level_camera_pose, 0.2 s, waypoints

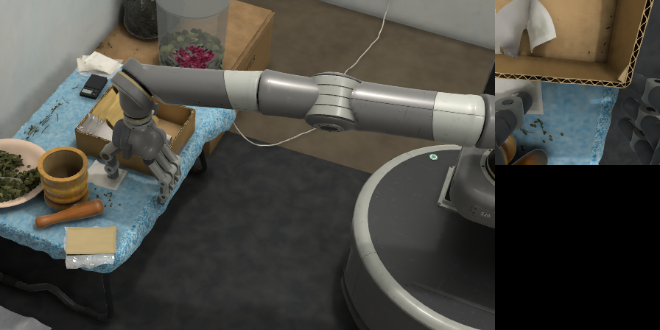R -149 1343 1286, 0 100 0, 95 0 -33, 107, tips 0 -66 176, 30 65 178, 0 64 178, -30 64 178. Camera 1372, 5 71 71, 100 -7 0
R463836572500600500595500467107t500500500i500500500m500500500r500500500

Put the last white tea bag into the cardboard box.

R463837572500600500595500467107
